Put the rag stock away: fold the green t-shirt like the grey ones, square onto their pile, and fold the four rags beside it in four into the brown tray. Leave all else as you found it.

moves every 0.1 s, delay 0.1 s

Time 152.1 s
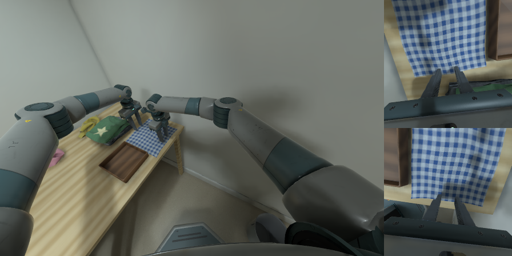C547 R459661374500600500544500590040e535579339 L411661399500600500456500410040e392570318

L501505499
R501501499
R501500499
hold
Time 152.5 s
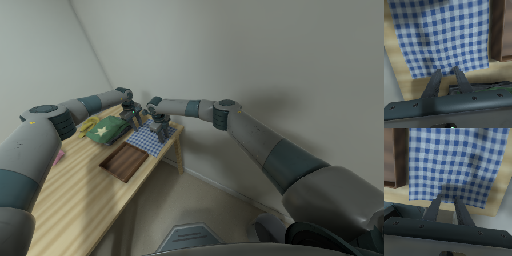C547 R459664374500600500544500590040e535581338 L411664399500600500456500410040e392571318

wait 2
R501499499
R501500499 L501500498
R501501499 L501501498
R501502499 L501503498
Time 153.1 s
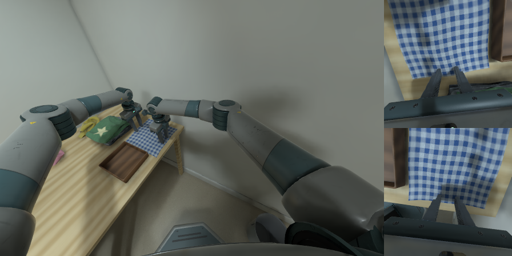C547 R458664374500600500544500590040e535581338 L411664399500600500456500410040e392571318

R501503499 L501503499
R501503499 L501503499
R501503499 L501502499
L501502498
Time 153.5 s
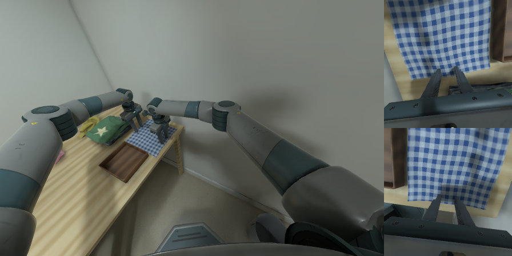C547 R458665374500600500544500590040e534582338 L411665399500600500456500410040e393572318

R501501499 L501502498
L501503498
hold
hold
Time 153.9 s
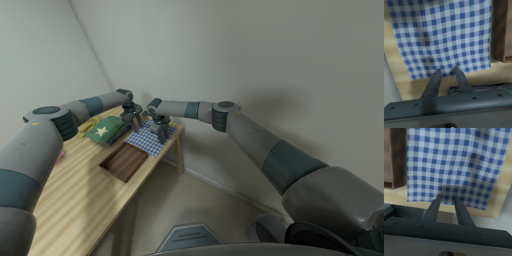C547 R458666374500600500544500590040e534582338 L411666399500600500456500410040e393573318

R501500499500500500494 L501503498500500500494
R501501499
R502501499500500500494 L501503498500500500494
L501502498
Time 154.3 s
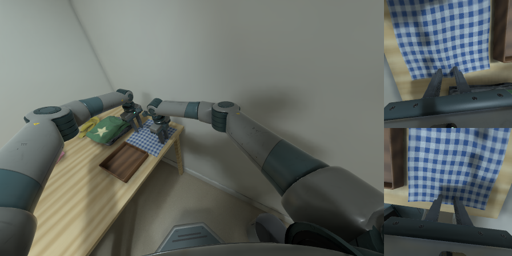C547 R458666375500600500544500590034e534582338 L410666399500600500456500410034e393573319

R502502499500500500494 L501502499500500500494
hold
R501501499500500500494 L501502499500500500494
hold
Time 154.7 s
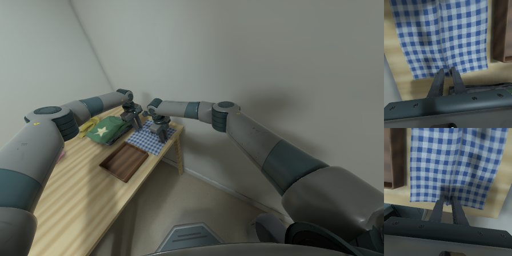C547 R458666375500600500544500590022e534582338 L410666399500600500456500410022e393573319

R501501499500500500494 L501502498500500500494
hold
R502502499500500500497 L501502498500500500497
hold
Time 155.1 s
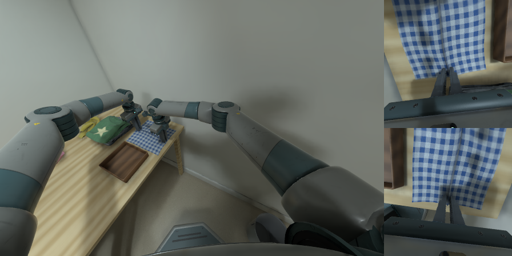C547 R458666375500600500544500590011e534582338 L410666399500600500456500410011e393573319

R502501499500500500497 L501502498500500500497
hold
hold
R501502499
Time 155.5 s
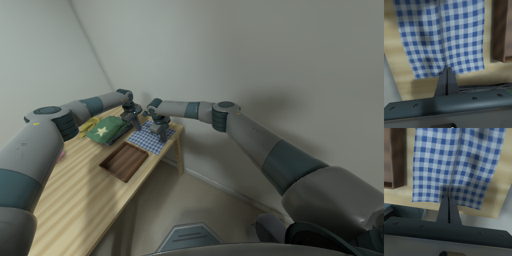C547 R458666375500600500544500590002e534582338 L411666399500600500456500410002e393573319

L501502499500500500497
hold
R501501499
L501502499500500500504
hold
R502502499
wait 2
R501501499
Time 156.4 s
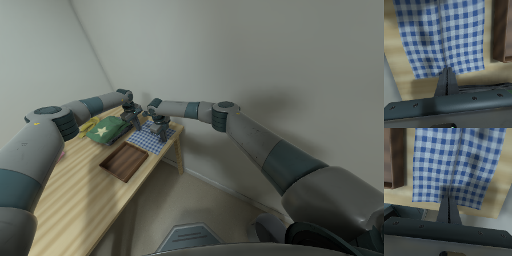C547 R458666375500600500544500590002e534582338 L411666399500600500456500410002e393573319

hold
R501502499
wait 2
R502499499 L501500498
R502496499 L501496498
R502490499 L501490499
R501483499 L501483499
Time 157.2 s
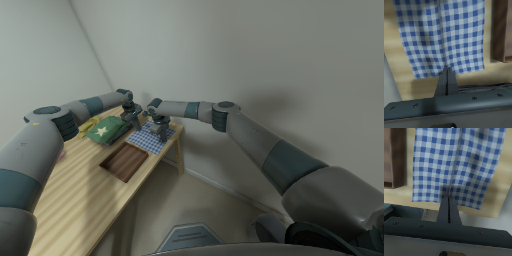C547 R458666375500600500544500590002e534582338 L411666399500600500456500410002e393573319

R501475499 L501475498500500501500
R501470498 L501469498
R502467499499500500500 L500466498
R502464499 L500464498
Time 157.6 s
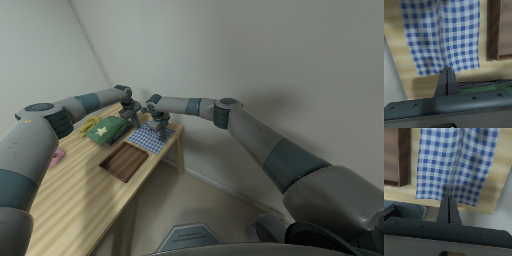C547 R458659374500600500544500590002e536579339 L411659399500600500456500410002e391569318

R501463499 L500463498
R501463497 L501463497
R500463496e497479504 L500462496
R499464495e498478503 L499463494
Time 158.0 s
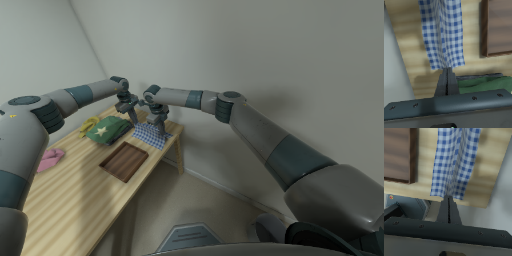C547 R458647374500600500544501590002e537572341 L411647398500600500456500410002e388562317

R498464493 L497463493
R498464491 L497464491
R497465490 L496465490
R497467490 L497467490
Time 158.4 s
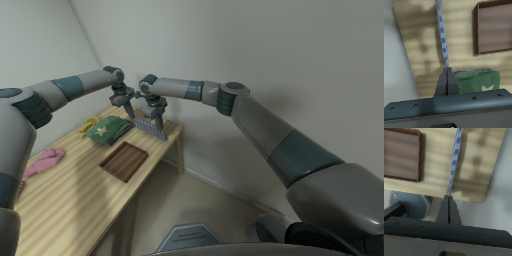C547 R458635372500600500544500590002e538565342 L409635397500600500456500410002e384555315

R497471490 L497471490
R498476491 L498476492
R498482493 L498482494
R499488495 L499487495
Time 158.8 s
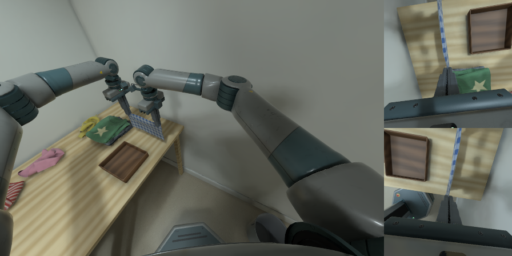C547 R456625370500600500544500590002e537560342 L408625394500600500456500410002e381550313

hold
hold
R502498499
hold
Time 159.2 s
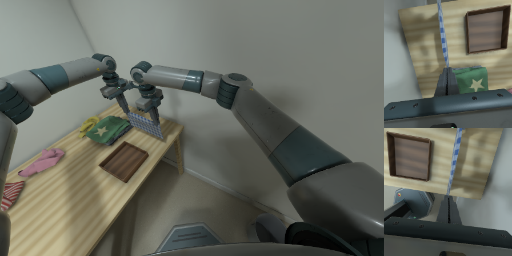C547 R456622369500600499544501590002e537558342 L408622393500600500456500410002e380548312

hold
hold
hold
hold
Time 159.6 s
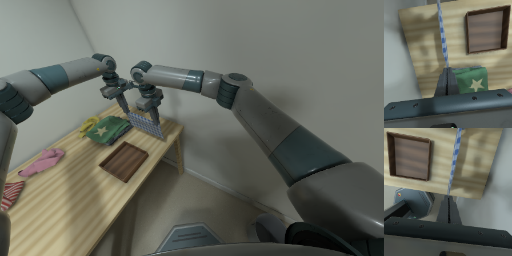C547 R456622369500600499544501590002e537558342 L408622393500600500456500410002e380548312

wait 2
R501499496500501500500 L502498497500501500500
R501499492 L503498495500502500500
R501498486500503500500 L504497491500503500500
R501497480500504500500 L505496487500504500500
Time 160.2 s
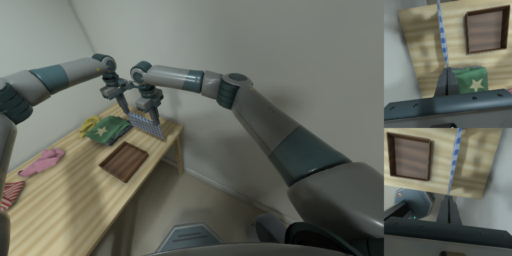C547 R456622368500600499545501589002e537558342 L408622392500600500455500411002e379548312

R502496473500506500500 L508496482500506500500
R502496467500507499500e503498501 L509496478500508500500
R502496462500509499500 L510495475500509500500e488496490
R501496460500510500500 L511495473499510500500
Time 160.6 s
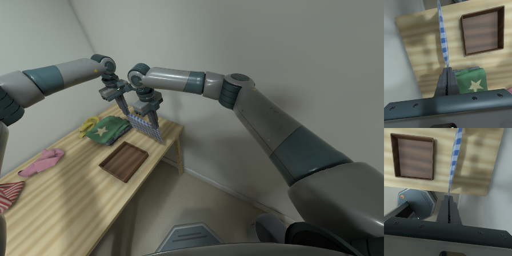C547 R456621360500600500550500587002e539558343 L410621387500600500450500414002e375547309

R501495458500510500500 L512494472499510500500
R502496457499510500500 L513496471499510500500
R502496459499509500500 L512495473500509500500
R501495462499509500500 L510495475500509499500
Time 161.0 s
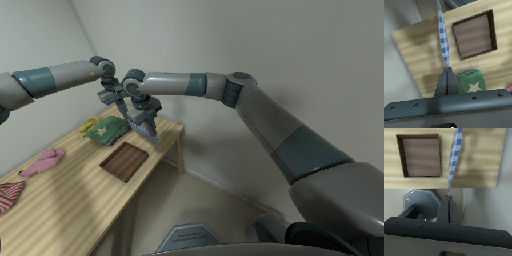C547 R456620347500600501560499580002e541558343 L413620378499600500440500420002e371546305

R501496467500507500500 L509496478499508499500
R501497472500506500500 L508497481499507499500
R502498479500505500500 L506497486
R502498486 L504497491500503500500
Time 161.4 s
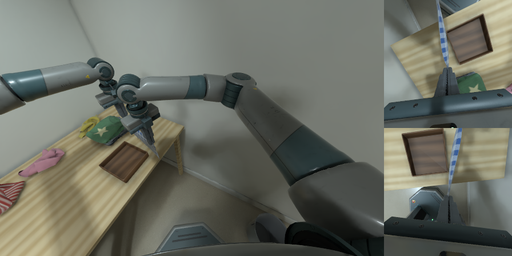C547 R456619335500600501567499574002e540558343 L416619371500600500433500426002e367546301

R502498492 L503498495
hold
hold
hold
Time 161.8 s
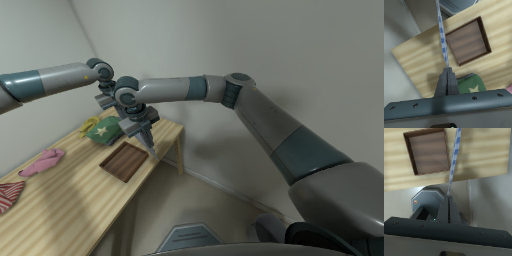C547 R456619332500600500569500572002e540558343 L417619369500600500431500428002e366546300

hold
B500500502
B500502510
B500506522
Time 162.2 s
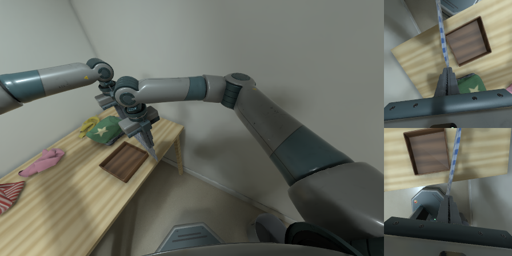C547 R456619331500600500569500572002e539558343 L417619369500600500431500428002e366546300

B499509535
B499512547
B498514558
R500499498 B498517567
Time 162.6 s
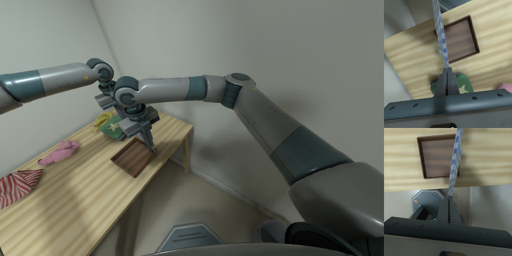C547 R456619331500600500569500572002e539558343 L417619369500600500431500428002e365546300

B498518573
B498519577
B497519578
B497519577
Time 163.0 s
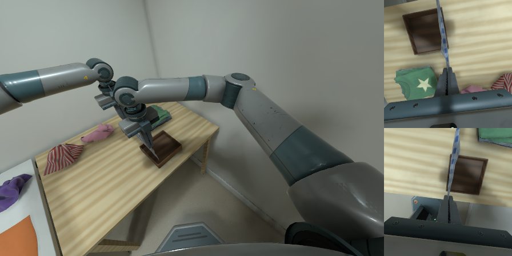C547 R456619331500600500569500572002e539558343 L417619369500600500431500428002e366546300

B498517574
R502499499500500500500 B498516568
B499514559
B499512548
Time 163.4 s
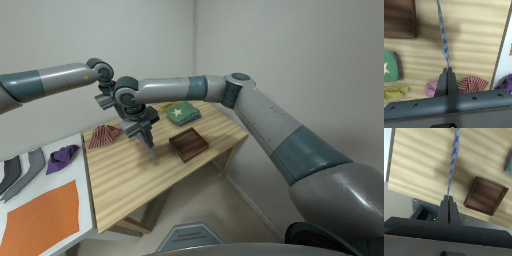C547 R456619331501600500569499572002e540558343 L417619369501600500431501428002e367546300

L502499499500500501500 B499509536
B499506523
L502498499 B500502510
hold
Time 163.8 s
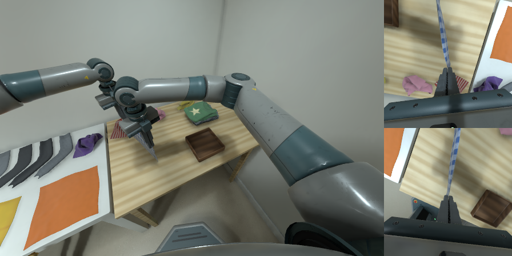C547 R456619332501600500569499572002e540558343 L418619369500600500431500428002e367546301

hold
hold
hold
hold
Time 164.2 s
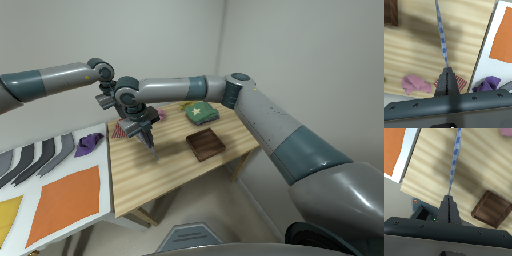C547 R456619332500600500569500572002e539558343 L417619369500600500431500428002e366546300

hold
hold
hold
hold
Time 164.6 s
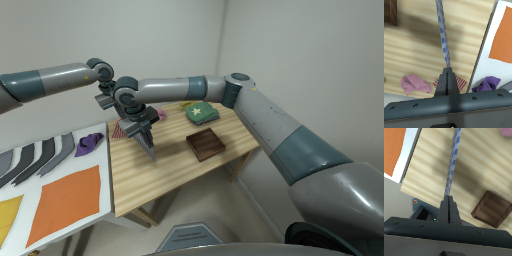C547 R456619332501600500569499572002e539558343 L417619369500600500431500428002e366546301

hold
hold
hold
hold
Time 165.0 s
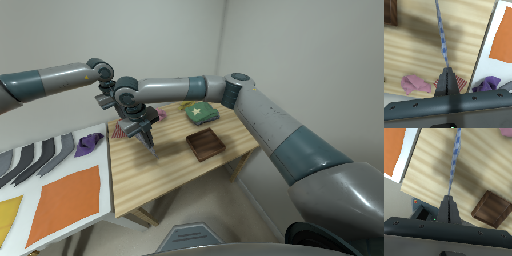C547 R456619332501600500569499572002e539558343 L417619369500600500431500428002e366546300

hold
R501499499
hold
hold
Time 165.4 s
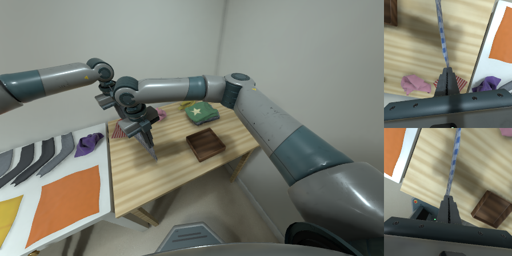C547 R456619332501600500569499572002e539558343 L417619369500600500431500428002e366546300

hold
hold
hold
hold
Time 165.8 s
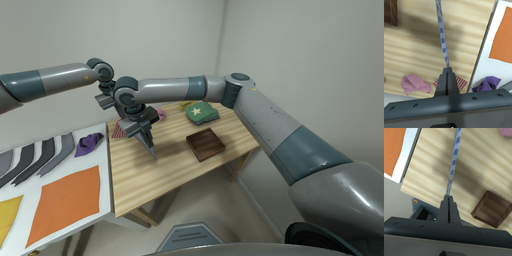C547 R456619332501600500569499572002e539558343 L417619369500600500431500428002e366546300

R501501496499500501500 L500501496499500501500
R500504493498500502500 L499504493498500502500
R499510489496500504500 L498509489497500504500
R498514486495500505500 L497514486495499505500
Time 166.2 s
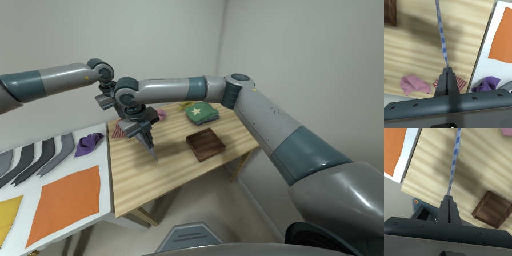C547 R456620331500600499569501572002e540559343 L417620368499600499430499428002e366546301

R498519484493500507500 L497519483493499507500
R498522483492500508500 L498523482492499508500
R500525484491499509500 L499525484491500509500
R501526487491499509500 L501525487491500509500
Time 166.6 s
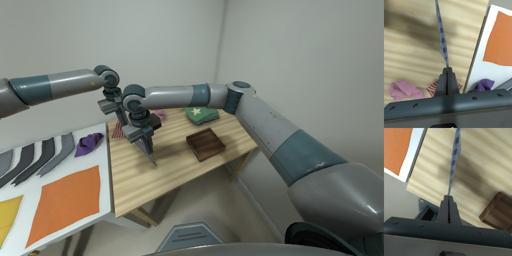C547 R454626326493599492569511572002e543566343 L415626363492599492432489428002e368548302

R503525492491500509500 L502525492491500509500
R504524497491500508500 L504524497492500508500
R509522505492500507500 L509522506493500507500
R515520512493500507500 L515520513493500507500
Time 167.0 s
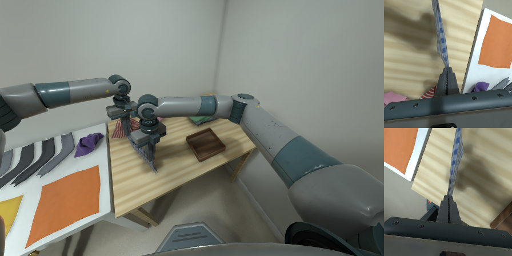C547 R455635323483597482567525570002e550578342 L416635360482597481433475430002e374552308

R518518517493500507500 L518518517494500507500
R520517519493500507500 L520516518494500507500
R520516519494500506500 L519515518495500507500
R519516518495500505500 L519515518496500505500
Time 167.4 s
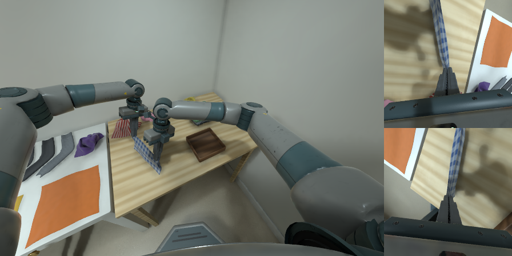C547 R459641328475593473564536568002e561586340 L420642365475593473436464432002e387556317

R519516518 L518516518498500504500
R518518517 L518518517499501502500
R518520517 L517520517
R517522516 L517522517
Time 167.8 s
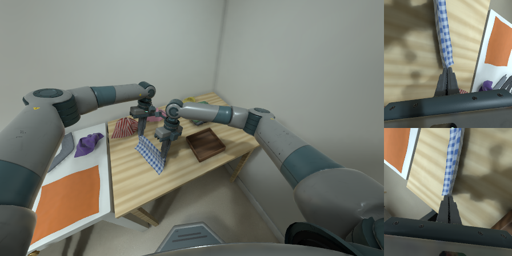C547 R466647335471591469562542566002e568590338 L427647371471590469438457434002e401561324

R517523516 L517523517
R517523517 L517522516
R516521516e508505497 L516521515
R515520515 L515519515
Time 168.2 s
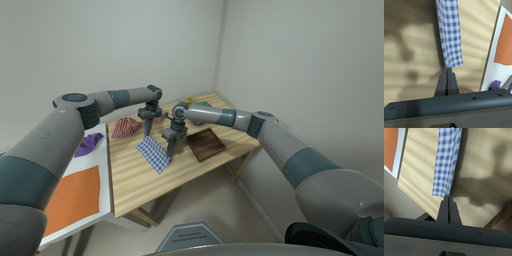C547 R471655341471591469562542566002e572594337 L432655377471590469438457435002e413568327

R514516512 L513516513
R512513510 L511512511
R508509507 L508509507
R505506505 L505506504
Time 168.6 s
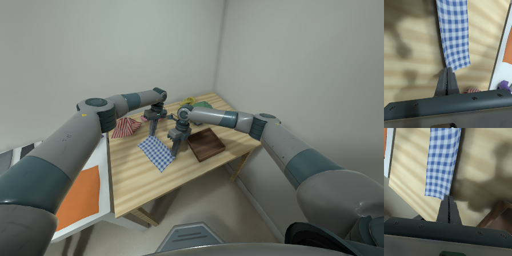C547 R476662345471591469562542566002e575595336 L437662382471590469438457435002e424573329

hold
hold
hold
hold
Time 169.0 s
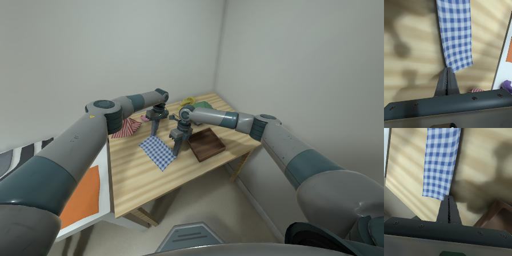C547 R477663347471591469562542566002e575596335 L438663384470591470438458434002e428575329

hold
hold
L498499498
hold
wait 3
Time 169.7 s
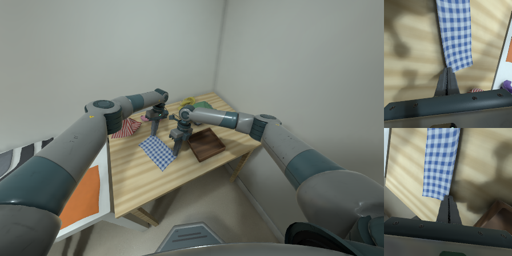C547 R477663347471591469562542566002e575596335 L438664384471591469438458434002e427575329

R500499499500500500518 L500498498500500500518
hold
hold
L500499498
hold
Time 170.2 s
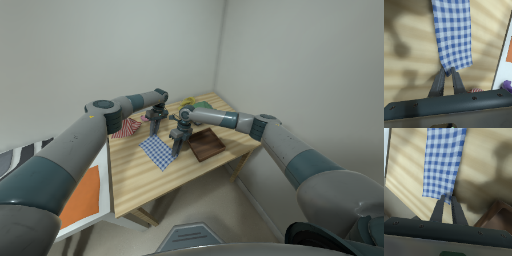C547 R477663347471591469562542566020e575596335 L438663384471591469438458434020e427575329

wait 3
R502497501 L503497501
R504494504 L506494504
R508489508 L508489506500499500500
R510484510 L508483506501499499500
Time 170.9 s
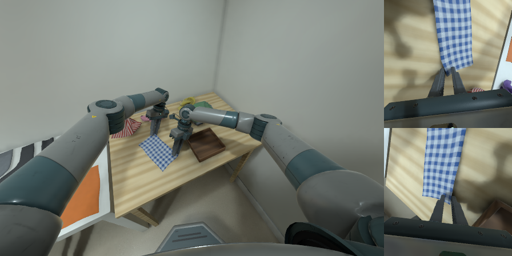C547 R478662348471591469562542566020e576595336 L439663385471591469438458434020e429575329

R510477509503498497500 L505476503504497497500
R508471507507496493500 L501470500507496494500
R505469505510494491500 L496468496510493491500
R502472504512491491500 L494471492512491489500
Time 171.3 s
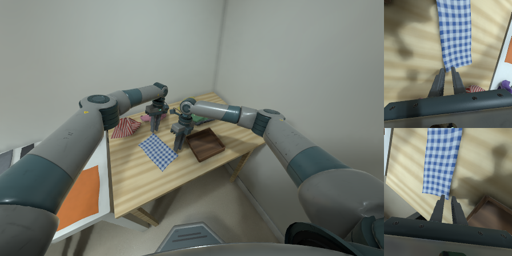C547 R481655351476593473562537570020e576591337 L440655387475593473438463430020e425570329

R500477504512489492500 L493477488513488489500
R498484504511487494500 L493483485512486490500
R497489505511485496500 L492489481510484490500e444489478
R496492505510484498500 L492492478509483491500e448494476
